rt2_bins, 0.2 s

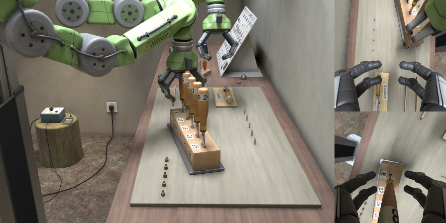R 433 146 122, -3 4 -100, 90 44 -1, 60, tips 18 -38 139, 18 38 139, -18 38 139, -18 -38 139. L 546 272 201, 1 -34 -94, -100 -3 0, 35, tips 18 25 131, 18 -25 131, -18 -25 131, -18 26 131. Base. Camera 472 -993 535, -7 92 -38, 100 6 -3

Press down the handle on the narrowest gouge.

0 127 128 117 128 128 128 134 128 128 128 128 128 128 128 128 128 128 128 128 128 127 128 128 128 128 185 128 128 128 128 128 128 128 128 128 128 128 128 128 128 128
